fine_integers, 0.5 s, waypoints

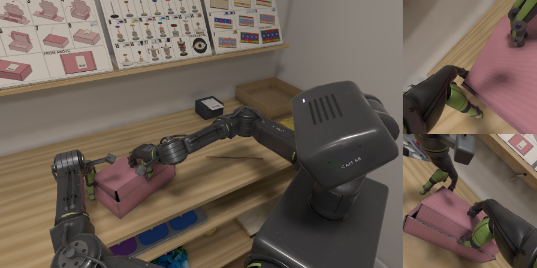R 580 -9 858, 29 -1 -96, 96 -4 29, 58, tips 14 10 124, 23 82 125, 6 84 125, -9 41 62, -22 40 57. L 690 118 814, 0 -1 -100, -84 54 -1, 94, tips 15 8 124, 24 -100 126, 6 -101 126, -10 -40 66, -21 -39 60. Base. Camera 27 387 1466, 49 -66 -57, -79 -61 2
57960,-910,85799,21076,20221,3019,5840,1445,956,12443,2341,8168,12517,646,8424,12521,-950,4090,6245,-2163,3964,5675,68970,11808,81401,15145,-27523,144,9428,1489,832,12413,2391,-10048,12570,614,-10145,12560,-961,-3974,6622,-2104,-3865,5963,0,0,0

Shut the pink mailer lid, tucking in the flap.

57625,-865,85357,21958,21043,1647,4116,1516,1365,12440,2305,7957,12510,637,7829,12485,-1011,4141,5970,-2106,4073,5470,68926,11760,81337,15083,-27555,127,9362,1504,778,12393,2515,-9895,12614,609,-10162,12559,-966,-3980,6621,-2082,-3857,5967,53,-2,0
